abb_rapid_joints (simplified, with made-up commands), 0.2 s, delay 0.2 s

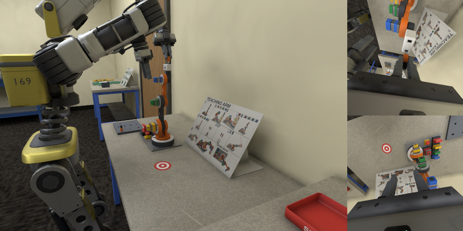R joints 117 3 -93 93 -74 87 -91, 383 70 1145, 20 0 -98, 0 100 -1, 44. L joints 108 35 -81 69 -59 94 132, 516 134 1231, 0 -50 -87, 100 0 0, 13. Torso joints 464. Base. Camera 114 -857 1242, 38 88 -29, 92 -40 -1
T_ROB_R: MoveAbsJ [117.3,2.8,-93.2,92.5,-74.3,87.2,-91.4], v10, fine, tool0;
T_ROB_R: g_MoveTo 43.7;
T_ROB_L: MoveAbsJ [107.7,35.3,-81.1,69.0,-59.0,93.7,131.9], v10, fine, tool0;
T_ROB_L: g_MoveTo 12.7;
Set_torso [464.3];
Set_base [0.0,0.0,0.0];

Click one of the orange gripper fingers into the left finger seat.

T_ROB_L: MoveAbsJ [106.7,36.3,-81.3,70.7,-59.4,92.5,132.0], v40, fine, tool0;
T_ROB_L: g_MoveTo 0.0;
